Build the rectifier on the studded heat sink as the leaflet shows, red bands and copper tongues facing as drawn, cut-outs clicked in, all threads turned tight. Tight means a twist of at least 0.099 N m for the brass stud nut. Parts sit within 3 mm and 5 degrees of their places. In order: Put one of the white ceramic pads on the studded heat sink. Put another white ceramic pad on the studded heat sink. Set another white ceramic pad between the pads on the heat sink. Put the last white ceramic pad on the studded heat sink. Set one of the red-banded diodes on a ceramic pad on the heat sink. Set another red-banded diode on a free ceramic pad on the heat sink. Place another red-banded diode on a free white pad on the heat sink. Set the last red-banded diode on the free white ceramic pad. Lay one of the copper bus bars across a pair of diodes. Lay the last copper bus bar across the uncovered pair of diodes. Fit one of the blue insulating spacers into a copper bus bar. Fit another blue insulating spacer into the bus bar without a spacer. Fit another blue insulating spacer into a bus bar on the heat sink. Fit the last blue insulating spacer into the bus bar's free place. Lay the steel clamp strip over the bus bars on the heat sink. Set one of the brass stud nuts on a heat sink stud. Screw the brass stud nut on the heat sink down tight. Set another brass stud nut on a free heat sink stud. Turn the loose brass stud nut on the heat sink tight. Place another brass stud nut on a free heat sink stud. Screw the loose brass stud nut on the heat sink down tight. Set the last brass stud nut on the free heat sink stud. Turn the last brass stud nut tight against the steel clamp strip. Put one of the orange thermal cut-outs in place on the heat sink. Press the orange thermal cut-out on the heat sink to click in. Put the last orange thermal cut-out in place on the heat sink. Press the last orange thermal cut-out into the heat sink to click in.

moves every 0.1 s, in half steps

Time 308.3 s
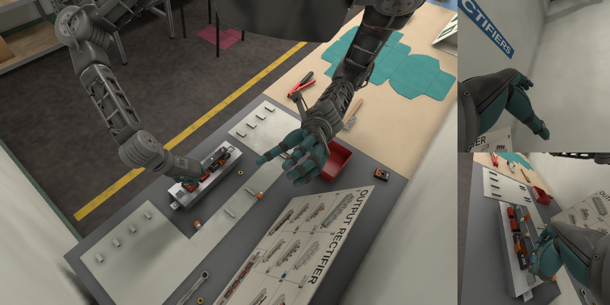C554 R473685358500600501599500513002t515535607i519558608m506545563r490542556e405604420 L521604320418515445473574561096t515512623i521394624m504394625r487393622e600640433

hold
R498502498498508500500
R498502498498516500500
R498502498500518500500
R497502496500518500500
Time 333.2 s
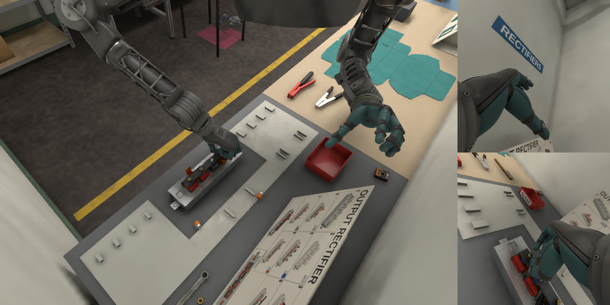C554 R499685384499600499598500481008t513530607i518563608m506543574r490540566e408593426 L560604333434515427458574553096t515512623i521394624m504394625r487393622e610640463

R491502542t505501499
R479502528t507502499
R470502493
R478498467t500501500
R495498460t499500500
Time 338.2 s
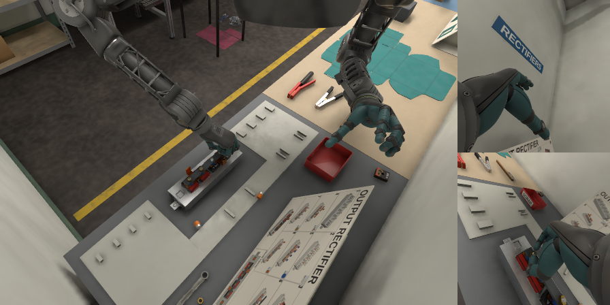C554 R498685386500600500598500480006t518532606i518562608m506543574r490540566e407591428 L560604334434515427459574553096t515512623i521394624m504394625r487393622e610641463

R500500500500504500500t500499500i500501500
R498500498500508500500
R498502500500510500500
R498502500500508500500
R500500500
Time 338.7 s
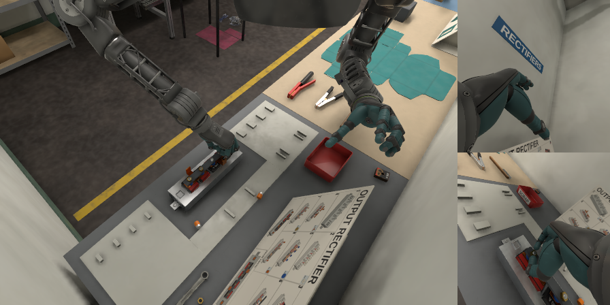C554 R497685386500600500597500474007t518531606i518563608m506543574r490540566e407591429 L560604334434515427459574553096t515512623i521394624m504394625r487393622e610641463

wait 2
Rt499505500i500495500
hold
Ri501495500
Ri501495500
Rt501501498i501496497r500500499
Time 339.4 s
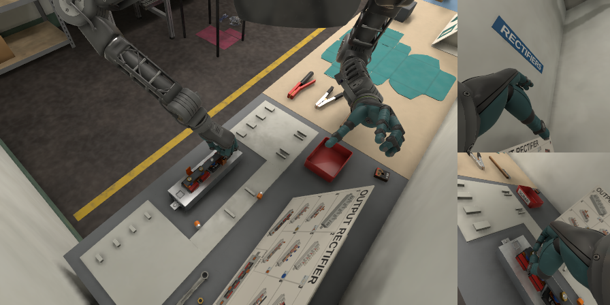C554 R498685386500600500597500474001t517534606i519558608m506543574r490540566e407591429 L560604334434515427459574553096t515512623i521394624m504394625r487393622e610641463

Rt502511493i502488492m500500498r500500497
Rt503519487i504481486m500500497
Rt503521487i505480486m500500497r500500497
R498500500500502500500t503523486i505478485m500500497r500500497
R498500500500508500500m500500497
R498502500500516500500t503523485m500500497r500500497
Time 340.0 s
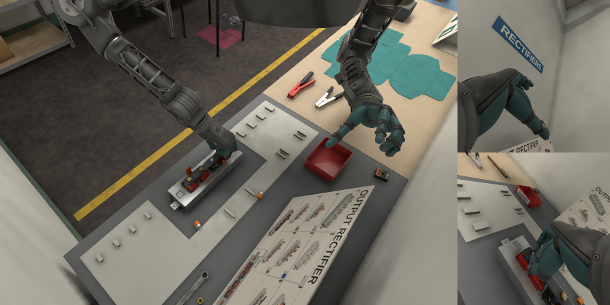C554 R498685386500600500596500472001t517535606i518558608m507543569r490541561e407591429 L561604334434515427459574553096t515512623i521394624m504394625r487393622e610641463

R498502500500520500500i505478484m500500497r500500497
R498502500500520500500
R498502500500520500500m500500497r500501497
R498502500500520500500
R496502501500520500500
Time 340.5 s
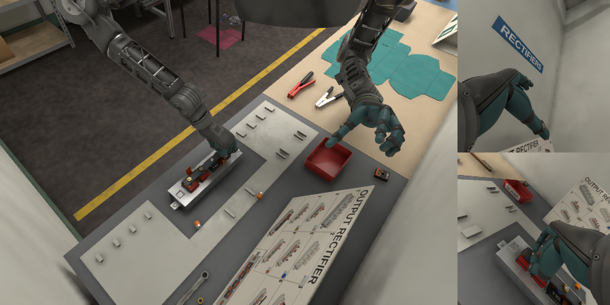C554 R498685386500600500589500455001t516535606i519558608m507543565r490541557e407592433 L561604334434515427459574553096t515512623i521394624m504394625r487393622e610641463

R496502499500520500500m500501498r500501499
R496502499500520500500
R496502501500520500500
R496502501500520500500
R496502501500520502500
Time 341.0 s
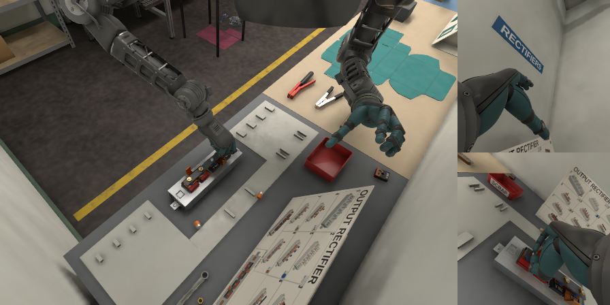C554 R497685386501600500580499440001t516535606i519558608m507544563r490542556e407594437 L561604334434515427459574553096t515512623i521394624m504394625r487393622e610641463

R496502501500520502500
R496504501500520500500
R496504501500520500500
R496504501500518500500
R496504501500514500500
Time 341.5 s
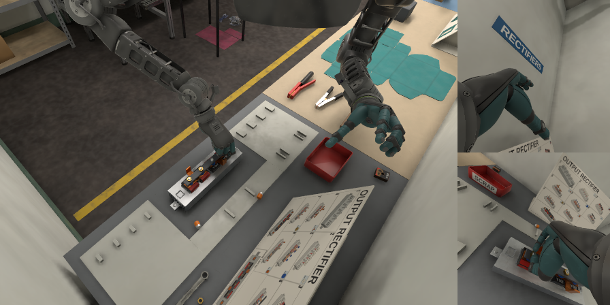C554 R497685386501600500568499427001t515535606i519558608m507544563r490542556e407596440 L561604334434515427459574553096t515512623i521394624m504394625r487393622e610641463

R496504501502510502500
R496504499502508502500
R496504501500508500500t507523484m500501499r499501499
R496504501500508500500
R496504501500508502500
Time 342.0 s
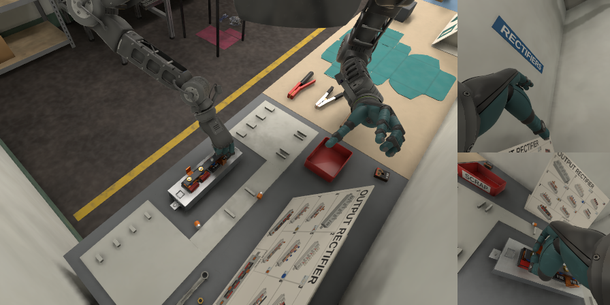C554 R497685386501600500563499422002t516535606i519558608m507545563r489543556e408597441 L561604334434515427459574553096t515512623i521394624m504394625r487393622e610641463

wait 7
R498500500500500500500
hold
hold
hold
R498500500500500500500
hold
hold
hold
Rt505517490i503483490
R498502500500502500500t502505497i501495497
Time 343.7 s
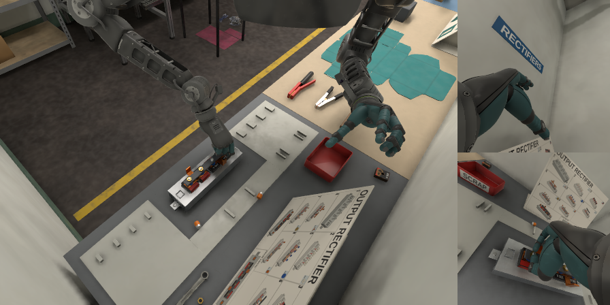C554 R497685386500600500562499422002t516535606i519558609m507545562r489543555e408597441 L561604334434515427459574553096t515512623i521394624m504394625r487393622e610641463

R496502501t500499500i500501500
Rt500496500i500504500
R496502501502502502500t500494500i499506500m500500501r500500501
Ri499506500m500499505r500498505
R502500500500500500500t501497500i499504499m500499506r500499505
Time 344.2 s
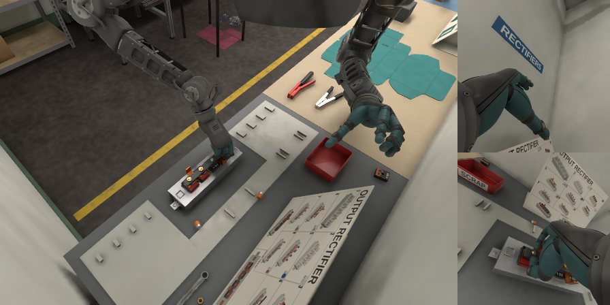C554 R497685386500600500561501421009t516530606i518564609m507545564r489543557e408597441 L560604334434515427459574553096t515512623i521394624m504394625r487393622e610641463

Ri499501499m500500506r501499505
Rt501500500m500500506r501499505
R500498500i500499500m500500505r501499505
Rm500499504r500499504
R500498500
hold
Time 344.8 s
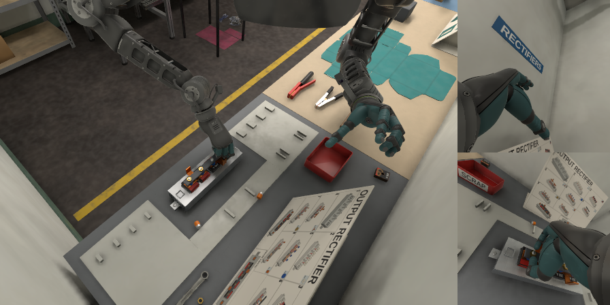C554 R497685386500600500561500421009t517530606i518565608m507543573r490541566e408597441 L560604334434515427459574553096t515512623i521394624m504394625r487393622e610641463

Rm500500501
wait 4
R500482498t500498500i499502500
R499466492500502500500
R493468463500506500500i500502500
R489482429500512500500
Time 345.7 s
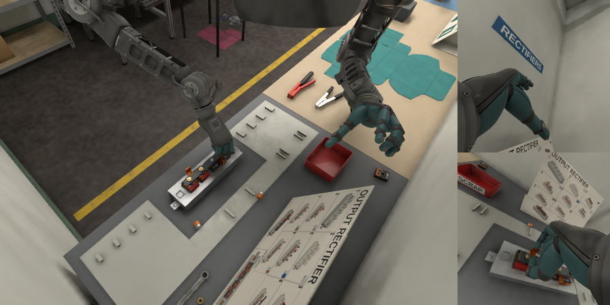C554 R496680383500600500560500420012t517528606i517566608m507544574r490541566e407595440 L560604334434515427458574553096t515512623i521394624m504394625r487393622e610641463

R488496397500516500500
R485506379500520500500
R483512371500524498500
R483512371500524498500
R483512371498526500500e540542440
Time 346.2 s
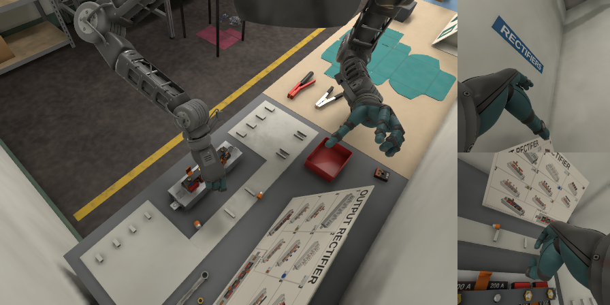C554 R492682351501600501544500410012t517528606i518567608m507544574r490541566e414606428 L560604334434515427458574553096t515512623i521394624m504394625r487393622e610641463

R483512371498526500500
R483514371500528500500
R481514371500528500500
R481512371498528500500
R481512371498526502500
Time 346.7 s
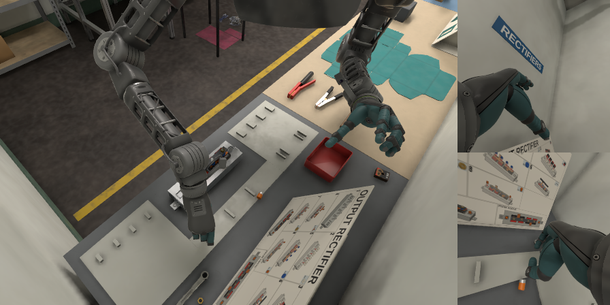C554 R488685316501600501520501402012t517528606i518567608m507544574r490541566e429616410 L560604334434515427458574553096t515512623i521394624m504394625r487393622e610641463

R484514373498524502500
R484514373498524500500e579500417
R483516381498522500500
R484518395498518500500
R490532431498512500500
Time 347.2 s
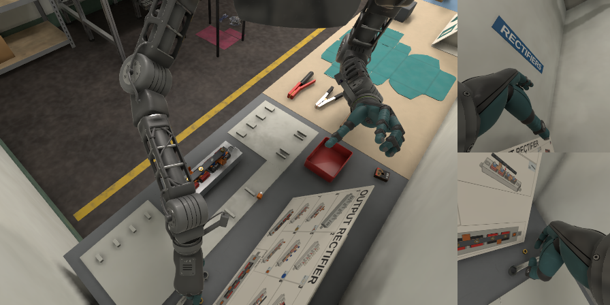C554 R483689284501600501499501400012t517528606i518567608m507544574r490541566e451616389 L560604334434515427458574553096t515512623i521394624m504394625r487393622e610641463

R494542465498508502500
R496538489
R497522496498502500500
R498514498498502500500
R500514502
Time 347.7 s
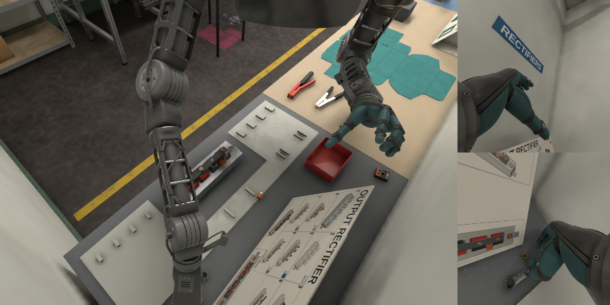C554 R483697279500600500495500400012t517528606i518567608m507544574r490541566e460615384 L560604334434515427458574553096t515512623i521394624m504394625r487393622e610641463

hold
hold
hold
R498500498
hold
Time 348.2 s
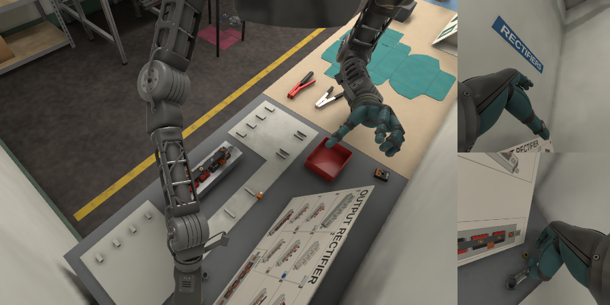C554 R483698279500600500495500400012t517528606i518567608m507544574r490541566e461616384 L560604334434515427459574553096t515512623i521394624m504394625r487393622e610641463

hold
hold
R506504499500498500500
R512512498500496500500
R516522497500492500500
R514528498500490500500
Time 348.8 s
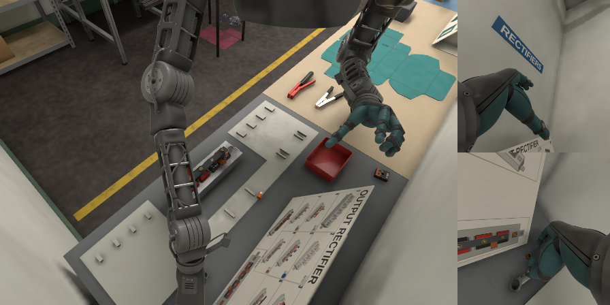C554 R485701278500600500498500400012t517528606i518567608m507544574r490541566e464615383 L560604334434515427459574553096t515512623i521394624m504394625r487393622e610641463

R506526499
R502518500
R500508500
R500502500
hold
Rt500505500i500495500
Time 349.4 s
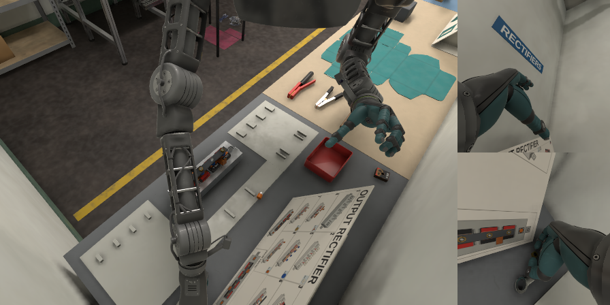C554 R486705278500600500501500400012t517528606i518567608m507544574r490541566e469615381 L560604334434515427458574553096t515512623i521394624m504394625r487393622e610641463

hold
Ri500495500
Ri501495500
Ri501495500
Rt501497501i501495500
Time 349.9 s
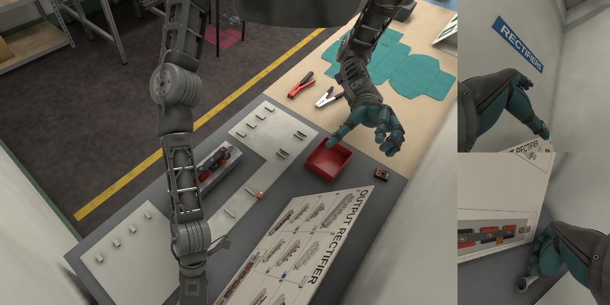C554 R486705278500600500501500400004t517533606i518559608m507544574r490541566e469615381 L560604334434515427459574553096t515512623i521394624m504394625r487393622e610641463

Rt500496500i500495500
Ri500495500
Ri501495500
Rt500502500i500499499
Rt501505499i501498498m500500498r500500499
